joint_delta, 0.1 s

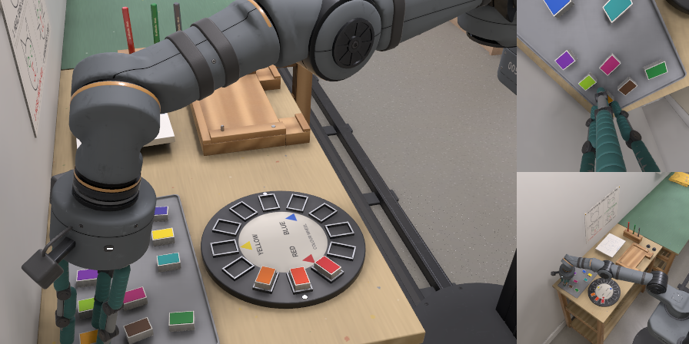R joints 1 -20 84 19 -25 75 85, 781 180 768, 24 2 -97, -97 -9 -24, 34. Torso joints 700. Camera 690 660 1321, -18 -79 -59, -98 22 0

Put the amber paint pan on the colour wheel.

R498502500499498501505488
